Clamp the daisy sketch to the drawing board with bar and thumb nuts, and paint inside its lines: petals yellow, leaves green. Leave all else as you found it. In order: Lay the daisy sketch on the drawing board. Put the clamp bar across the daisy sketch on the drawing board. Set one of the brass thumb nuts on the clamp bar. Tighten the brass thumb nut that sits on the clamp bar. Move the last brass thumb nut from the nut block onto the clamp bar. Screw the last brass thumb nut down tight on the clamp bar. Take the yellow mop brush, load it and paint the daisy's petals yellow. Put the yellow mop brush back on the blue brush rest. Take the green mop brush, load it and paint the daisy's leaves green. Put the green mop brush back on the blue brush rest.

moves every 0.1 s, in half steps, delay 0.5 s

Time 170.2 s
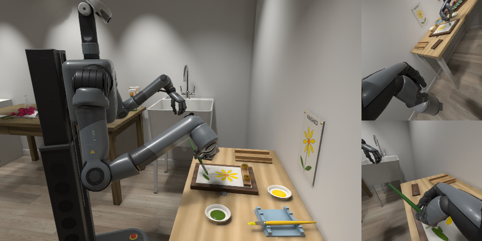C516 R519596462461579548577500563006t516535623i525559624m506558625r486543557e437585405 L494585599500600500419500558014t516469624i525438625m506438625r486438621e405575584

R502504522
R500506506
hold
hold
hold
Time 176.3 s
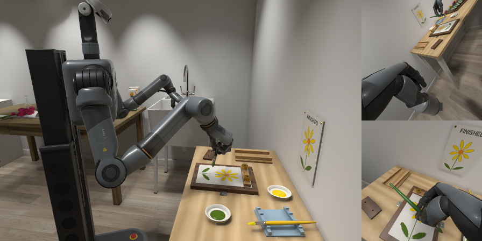C516 R537585449488590543597520484006t517535624i525559624m506557625r486543557e446584406 L494585599500600500419500558014t516469624i525438625m506438625r486438621e405575584

R523508462487534506500t501515495
R524508460487534506500
R522510459487534506500
R522510459485534505500
R523510462485534505500
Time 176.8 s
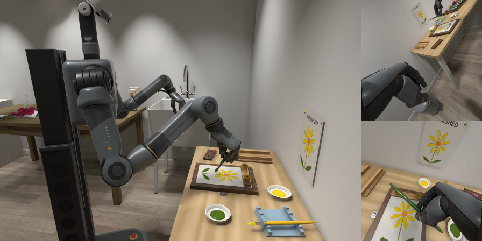C516 R544588437496595532583521449006t517535624i525559624m506557625r486543557e451582406 L494585599500600500419500558014t516469624i525438625m506438625r486438621e405575584

R523508462487534506500
R523508462487532506500
R524510460487534506500
R523510462487534506500
R524510460485534505500
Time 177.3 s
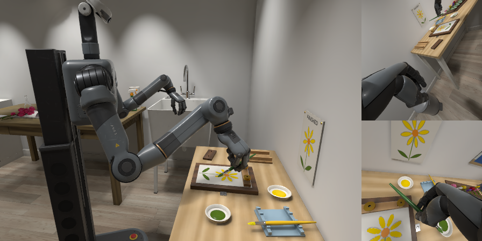C516 R551591425500598521561517422006t517535624i525559624m506557625r486543557e459580408 L494585599500600500419500558014t516469624i525438625m506438625r486438621e405575584

R525510458486532503500
R527512452488532504500
R530514449490530505500
R530514449490522503500
R526512454493512502500
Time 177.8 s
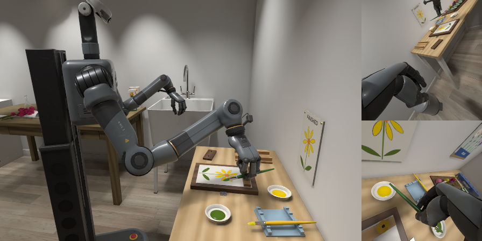C516 R557593414500600509531509405006t517535624i525559624m506557625r486543557e468576411 L494585599500600500419500558014t516469624i525438625m506438625r486438621e405575584

R525512458497506501500
R520510465
R510506478
hold
hold
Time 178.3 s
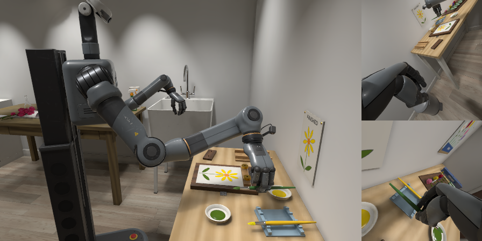C516 R564597401497600500509501400006t517535624i525559624m506557625r486543557e476571413 L495585599500600500419500558014t516469624i525438625m506438625r486438621e405575584

hold
hold
R505516498
R511530498
R513536499500498500500
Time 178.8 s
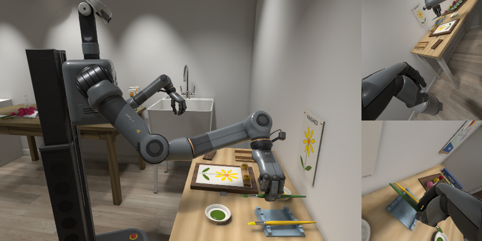C516 R568598395497600500508500400006t517535624i525559624m506557625r486543557e479568412 L495585599500600500419500558014t516469624i525438625m506438625r486438621e405575584

R511534498
R505530498
R503524499
R501520498
R500518500
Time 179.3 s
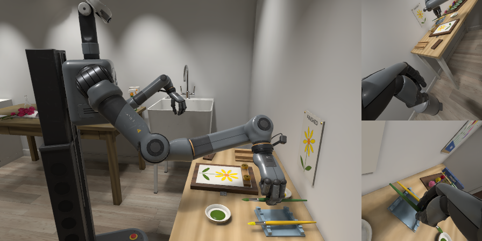C516 R570604394497600500508500400006t517535624i525559624m506557625r486543557e480568413 L495585599500600500419500558014t516469624i525438625m506438625r486438621e405575584

Rt500515495
hold
hold
hold
Rt501512497i500494498m500493497
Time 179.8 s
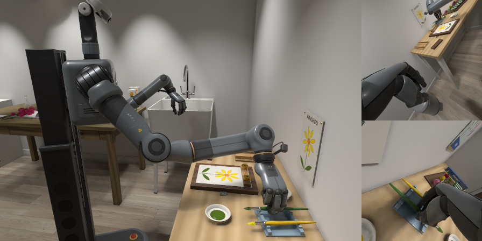C516 R571610394497600500509500400006t517535624i525559624m506557625r486543557e480568414 L494585599500600500419500558014t516469624i525438625m506438625r486438621e405575584

Rt500504499i500498499m500498499
Rt500499500i500501500m500501500
Ri500502500m500501500
Rt500499500i500502500m500502500
Rt500498500i500503500m500502500
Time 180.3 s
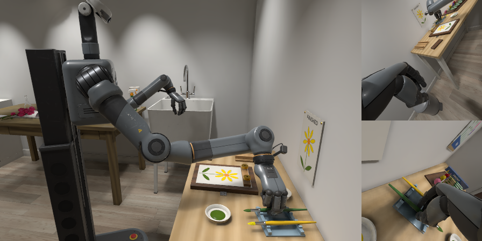C516 R571611394497600500509500400007t516535624i525559624m506557625r486543557e480568414 L494585599500600500419500558014t516469624i525438625m506438625r486438621e405575584

Rt500495499i501505500m500507499r500499501
Rt501492499i501508500m500510499r500499505
Rt501493500m500508500r500498506
Rm500504500r500498506
Rr500499505
